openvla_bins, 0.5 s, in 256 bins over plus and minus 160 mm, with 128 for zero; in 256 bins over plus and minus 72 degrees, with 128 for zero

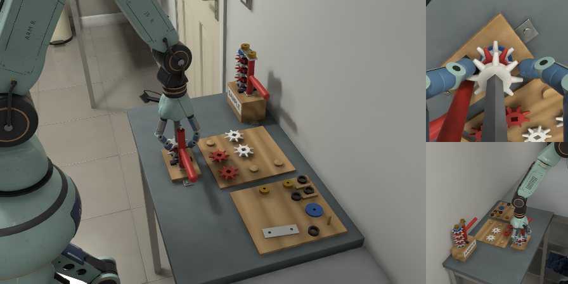R -91 -5 1164, 2 79 61, 79 -39 48, 50, tips 0 -33 147, 28 16 146, -29 17 147. Base. Camera 771, 0 -79 -61

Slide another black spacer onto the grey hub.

128 85 95 128 128 128 69 128 134 128 125 126 128 131 126 128 128 128 128
